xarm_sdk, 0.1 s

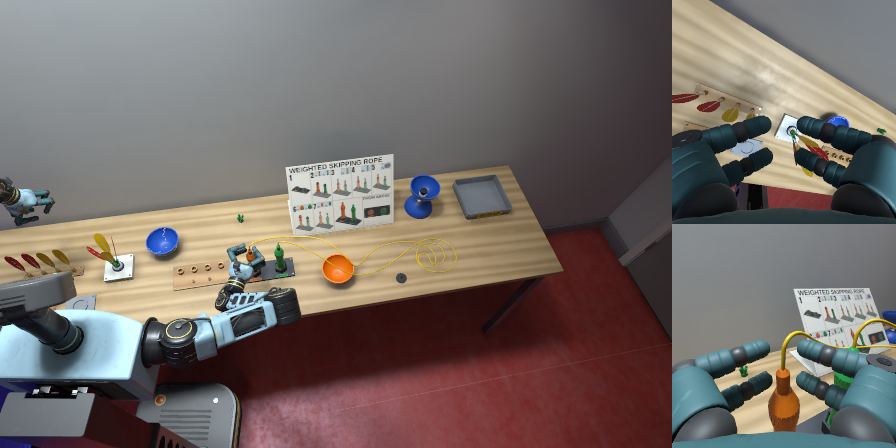R 509 -325 187, 97 -23 7, -23 -97 -2, 23, tips 19 -20 109, 19 19 109, -19 20 109, -19 -19 109. L 552 349 302, 25 -10 -96, 57 -79 23, 21, tips 19 18 109, 19 -19 109, -19 -19 109, -19 18 109. Base. Camera -272 -568 1541, 54 -3 -84, 0 -100 4
right.set_servo_cartesian([508.9, -325.5, 187.5, -15.4, -85.8, -178.1])
right.set_gripper_position(172)
right.move_thumb(18.6, -19.7, 109.3)
right.move_index(18.6, 19.1, 109.1)
right.move_middle(-18.6, 19.7, 109.3)
right.move_ring(-18.6, -19.4, 109.4)
left.set_servo_cartesian([551.6, 349.3, 302.1, 166.4, -7.9, 37.8])
left.set_gripper_position(160)
left.move_thumb(18.6, 18.5, 109.0)
left.move_index(18.6, -18.7, 109.2)
left.move_middle(-18.6, -18.6, 108.9)
left.move_ring(-18.6, 18.4, 109.2)
base.move(0.0, 0.0, 0.0)

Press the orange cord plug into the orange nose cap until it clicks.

right.set_servo_cartesian([508.6, -325.2, 187.2, -15.5, -85.8, -178.0])
right.set_gripper_position(160)
right.move_thumb(18.6, -18.2, 109.0)
right.move_index(18.6, 18.5, 109.4)
right.move_middle(-18.6, 19.1, 109.5)
right.move_ring(-18.6, -19.2, 109.5)
left.set_servo_cartesian([551.7, 349.3, 301.8, 166.4, -7.9, 37.8])
left.move_thumb(18.6, 18.4, 108.9)
left.move_index(18.6, -19.3, 108.5)
left.move_middle(-18.6, -18.8, 109.1)
left.move_ring(-18.6, 18.7, 109.4)
base.move(0.0, -0.1, 0.0)
